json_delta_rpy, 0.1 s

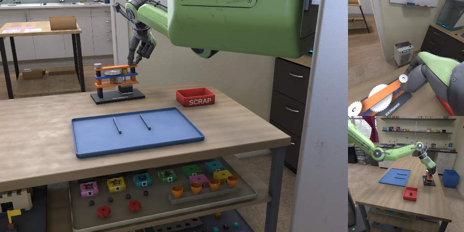R 642 -501 986, 39 12 -91, 7 -99 -11, 14, tips 14 26 124, 16 65 126, 7 44 63, -10 42 56. Base. Camera -135 445 1245, 51 -78 -36, -84 -54 -1

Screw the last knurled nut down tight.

{"arm": {"position": {"x": 1.1, "y": -0.1, "z": 0.1}, "rotation": {"roll": -1.3, "pitch": 5.6, "yaw": 8.3}, "grip": 0.20, "thumb": {"thumb_x": 0.4, "thumb_y": -2.7, "thumb_z": 0.1}, "index": {"index_x": -0.1, "index_y": 2.8, "index_z": 0.0}, "middle": {"middle_x": 0.0, "middle_y": 0.1, "middle_z": 1.5}, "ring": {"ring_x": 0.0, "ring_y": -0.9, "ring_z": 1.4}}}
